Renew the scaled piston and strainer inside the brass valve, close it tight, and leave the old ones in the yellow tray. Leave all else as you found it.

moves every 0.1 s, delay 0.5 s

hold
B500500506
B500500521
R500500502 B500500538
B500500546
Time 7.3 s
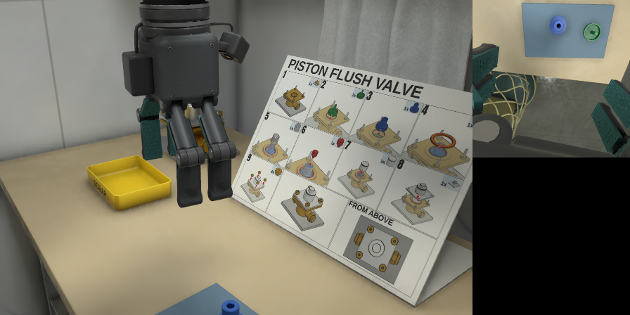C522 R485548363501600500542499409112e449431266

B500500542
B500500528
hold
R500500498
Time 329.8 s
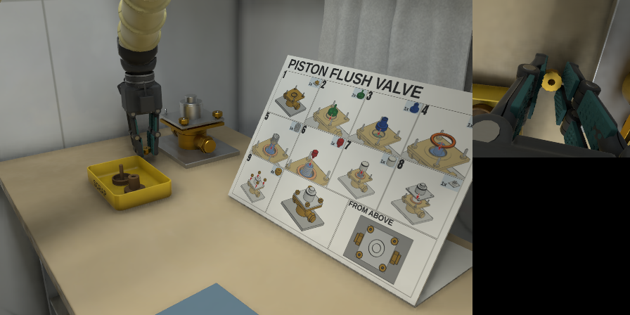C522 R448594510501600500587499549021e469484404

R504473511500451500500e502510502
R508481517500453500500e497510509
R510488523500455500500e493512514
R510493526500456500500e490514518
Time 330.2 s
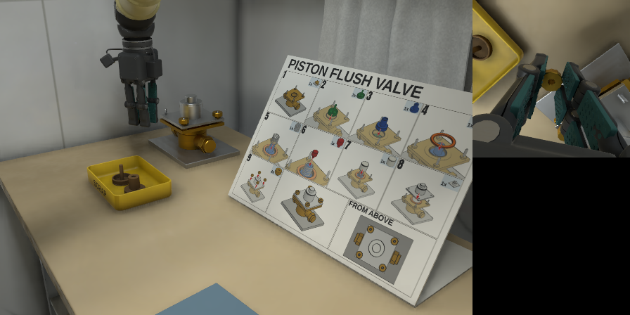C522 R448576510500600500529499596021e472481399

R511499528501456499500e488516521
R511504528501456499500e487519522
R509511524501456500500e489520518
R508518519501455500500e492524514
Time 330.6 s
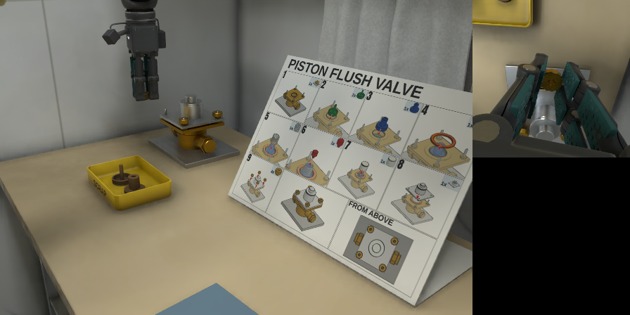C522 R450563515500600500457500590021e473485399

R504522511501468499500e497526508
R501523504501487499500
R500515500
R500506499
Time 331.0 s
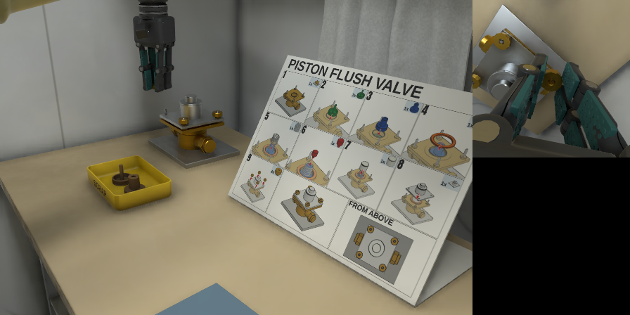C522 R455562527500600499410500543021e468492409

hold
R500500500
hold
R499501500
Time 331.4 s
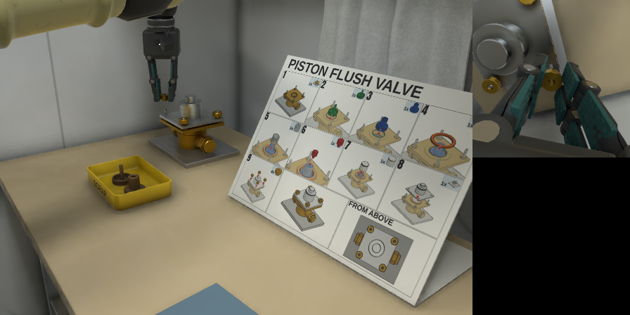C522 R458571532500600499400500499021e466502413

R499502501
R500504501
R500505500e501507500
R500505500
R500504500
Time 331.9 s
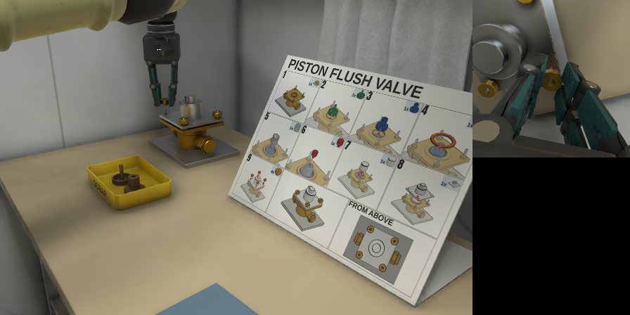C522 R458572532500600500400500499021e466502413

R499504500
R499505500
R500506500
R500505500
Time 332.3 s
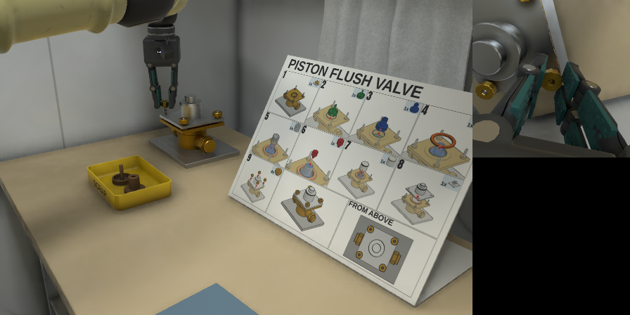C522 R457574532500600500400500499021e466504413

R499503500
hold
hold
R500499500500520500507
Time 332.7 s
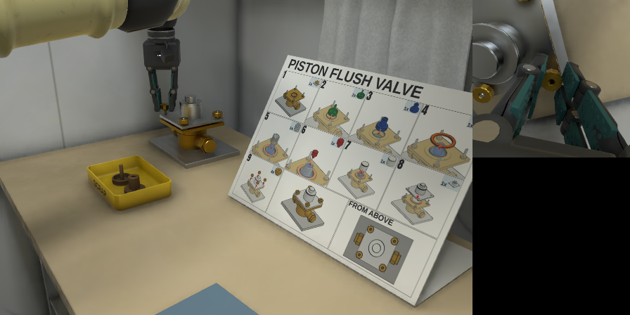C522 R457576532500600500400500499021e466505414

R500499500500542500500
R500499500500549500500
R499499500500549500500e498491501
R499499500500549500500
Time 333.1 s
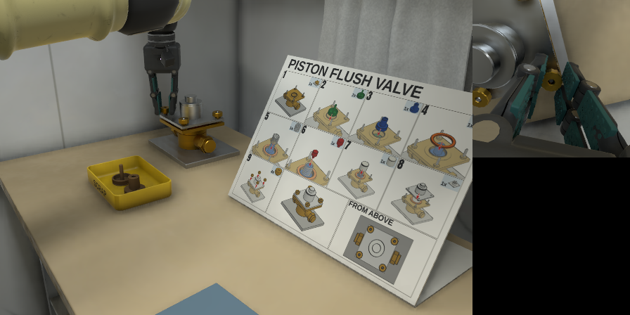C522 R458578532500600500400500499021e466506414

R499500500500549500500e498494502
R499499500500548500500
R499500500500549500500e498495502
R499499500500550500500
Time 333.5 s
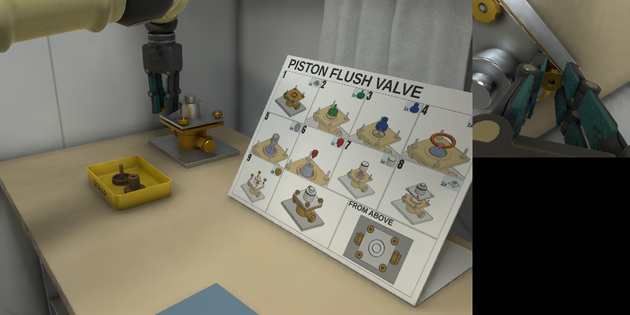C522 R458578532500600500412500547021e465502414

R499500500500550501500e498494502
R499499500500551501500
R499499501500552500500e496492503
R499499501499551500500
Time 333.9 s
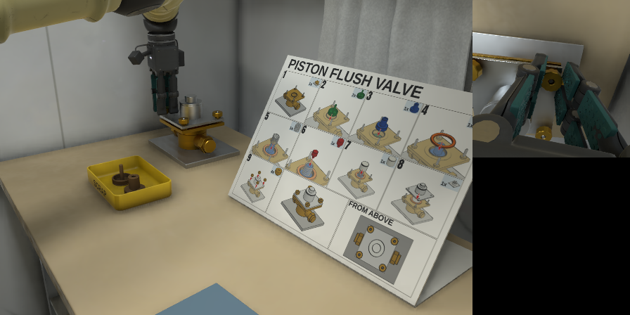C522 R458578532501600500477500597021e464499414

R499500501500551500500e496493503
R499500501500552500500
R500499501500552500500e495491503
R500498501500552500500
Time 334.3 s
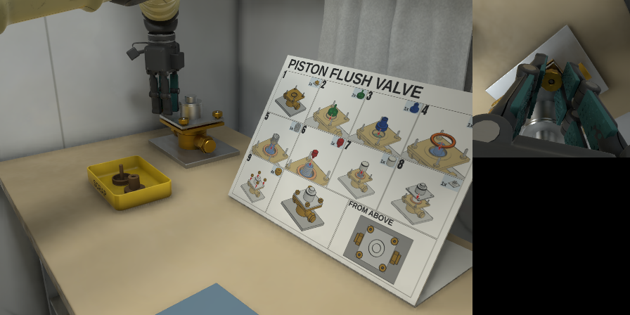C522 R458578532500600500544500590022e464496415

R500498501500551500500e495490502
R500498501500551500500
R500498501500552500500e493489503
R500498501500552500500
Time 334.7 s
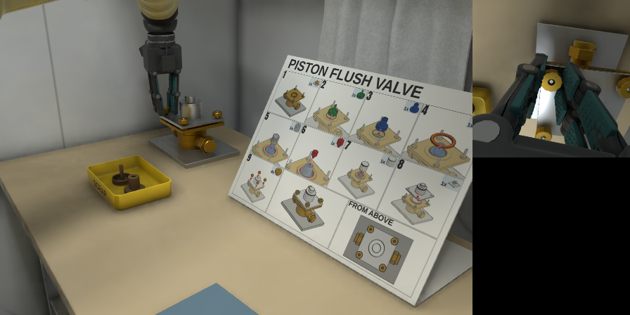C522 R458578532501600500595499532022e461492416

R500498501500552500500e492488503
R500498501500551499500
R500498501500551499500e491488504
R500498501500552500500
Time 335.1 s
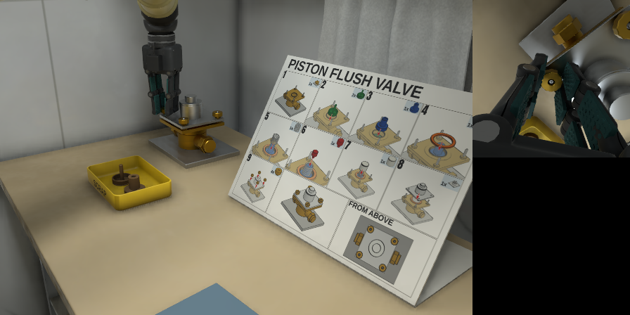C522 R457578532500600500589500455022e459487417

R500498500500542500500
R500498500500521500500
hold
hold
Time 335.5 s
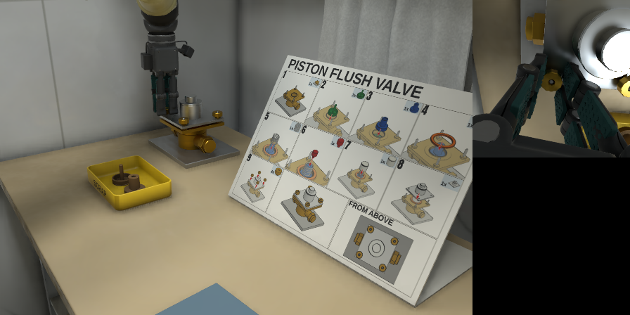C522 R457578532500600500530500405021e455482419

R499498500500497500510e502502500
R499498501500491500508e503504499
R499498501500473500500
R499500500500456500500e509511496
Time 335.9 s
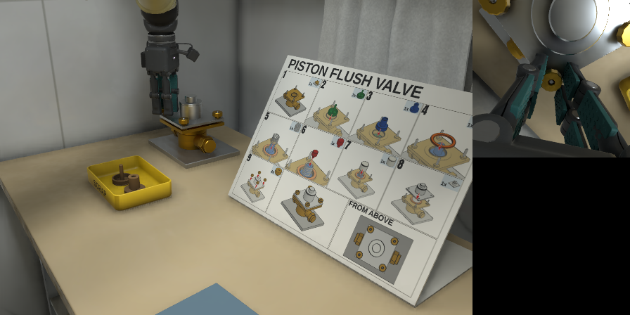C522 R457578532500600500473500404021e452478420

R500500499500450500500
R500500499500449500500e510513495
R500500500501449500500
R500500500501449500500e508511497
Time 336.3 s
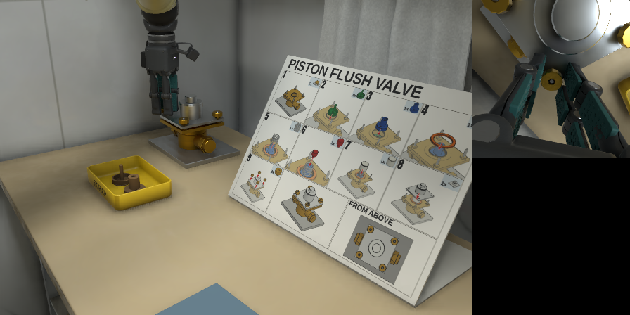C522 R457577533500600500478500402030e453479420

R500500500500448500500e507513498
R500500500500448500500
R500500500500449500500e506511496
R500500500501449500500
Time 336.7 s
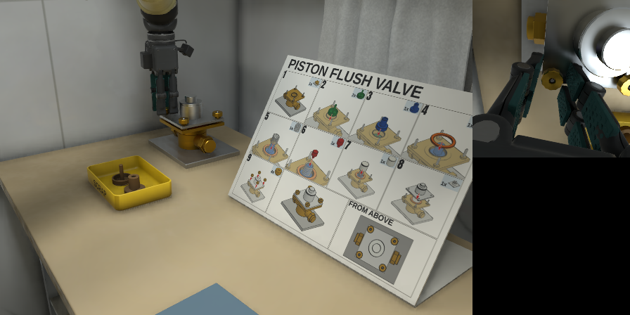C522 R457577532500600500548500412030e457484418

R500500500501449500500e506510497
R499500500500448500500
R499501500500448499500e504511499
R499500500501448499500
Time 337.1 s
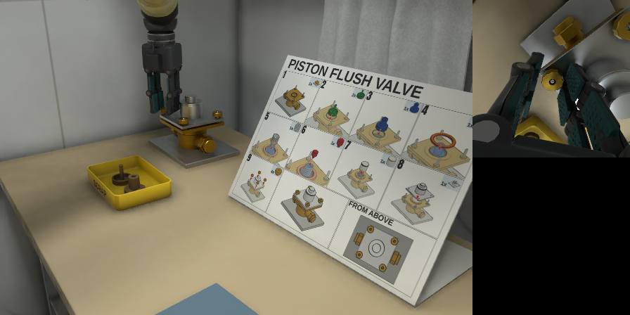C522 R457577532500600500596500473030e460489417

R500500500500449500500e503509498
R500499500500450500500e504512498
R500500500500451500500e505515498
R500500500500451500500
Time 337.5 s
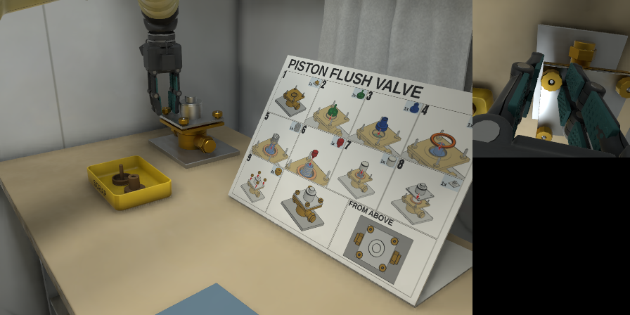C522 R457577532500600500581500558030e463494415

R500500500500451500500e502508499
R500499500501451500500
R500500500501451500500e503508499
R499500500500451500500
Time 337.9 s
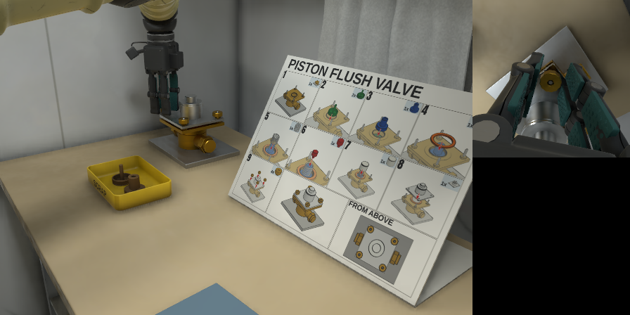C522 R457578532501600500526500597030e464498415

R499501500500451500500e501508501
R500499500500462500500
R501500499500482500500
R501500500500498500488
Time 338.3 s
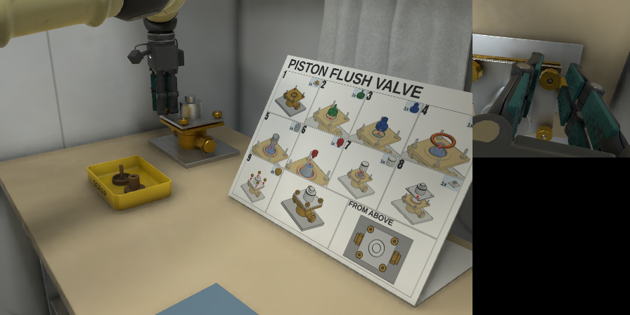C522 R457577532500600500452500588030e465501414

R500500500500505500500
R500500500500516500500
R499500500500534500500
R499500500500546500500
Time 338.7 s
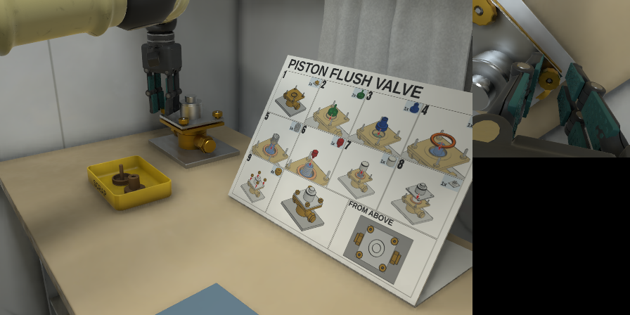C522 R457577532500600500407500537030e466504414

R499500500500549500500
R499500500500549500500e498493502
R499500500499550500500
R499500500499551500500e497494501
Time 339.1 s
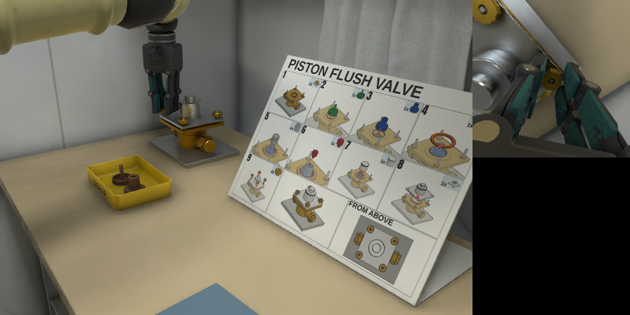C522 R458578532500600500414500551022e465502414

R499500501500552500500
R499500501500551500500e497494502
R499500501500551500500
R499500501500552500500e496492503
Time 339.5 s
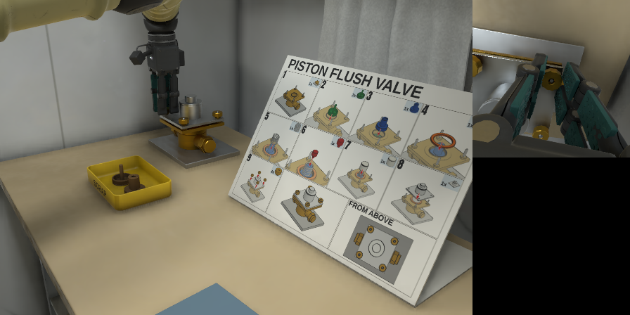C522 R458578532501600500463500593022e465499414

R499500501500551500500
R499500501500551500500e495490502
R499500501500552500500
R500500501500552500500e495492503
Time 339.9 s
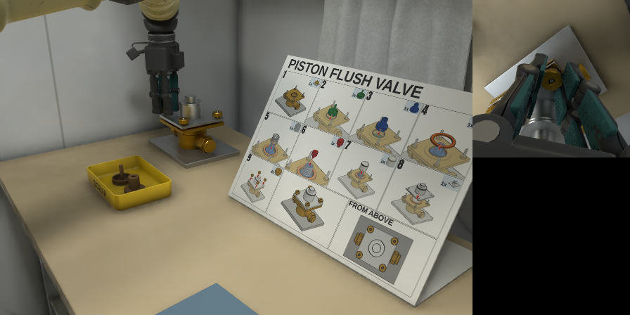C522 R458578532501600500549500587022e463495415

R500500501500552500500
R500500501500551500500e494490503
R500500501500551500500
R500500501500551500500e493490504
